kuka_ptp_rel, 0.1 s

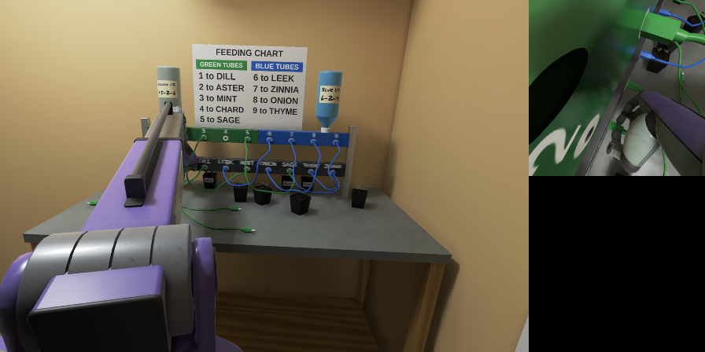R joints -38 98 273 -9 -80 118, 723 511 110, 16 65 -74, 35 -74 -57, 0, tips 16 36 105, 19 61 103, 7 32 74, -8 28 71, -16 29 62. Torso joints 570. Base. Camera -114 -226 402, 88 39 -28, 42 -91 3

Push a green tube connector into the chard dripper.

PTP_REL {A1 0.18, A2 0.31, A3 -2.2, A4 0.07, A5 -0.28, A6 -0.22}
GRIP(0.7)
SET_thumb({thumb_x -1.0, thumb_y -3.2, thumb_z 0.0})
SET_index({index_x -1.0, index_y 3.6, index_z 0.1})
